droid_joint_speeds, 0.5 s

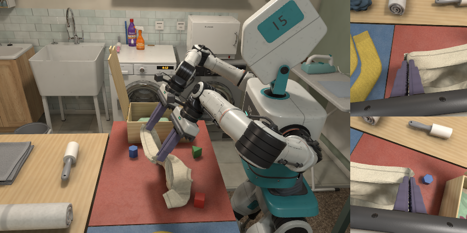R joints 112 23 -90 102 -97 80 -115, 527 -16 201, 51 15 -85, 28 -96 0, 3. L joints 129 38 -105 120 -91 86 95, 473 169 200, 51 15 -85, 28 -96 0, 4. Torso joints 315. Base. Camera 446 893 773, -2 -87 -50, -100 0 3

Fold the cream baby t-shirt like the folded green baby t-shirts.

[-0.09, -0.06, -0.06, -0.13, -0.10, -0.09, -0.05, 1.00, -0.10, 0.00, -0.07, -0.07, -0.16, -0.08, -0.04, 1.00, 0.000, 0.000, 0.000, 0.000]
